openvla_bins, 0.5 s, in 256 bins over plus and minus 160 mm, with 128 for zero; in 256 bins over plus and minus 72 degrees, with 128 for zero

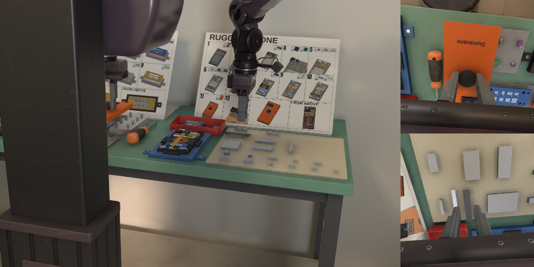R 117 -50 1306, -3 95 31, -25 30 -92, 22. L -253 -80 1270, -2 95 32, -97 -10 22, 28. Base. Camera 1283, 2 -95 -31

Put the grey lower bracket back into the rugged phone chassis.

127 142 133 128 127 128 52 128 128 128 128 128 128 0 128 128 128
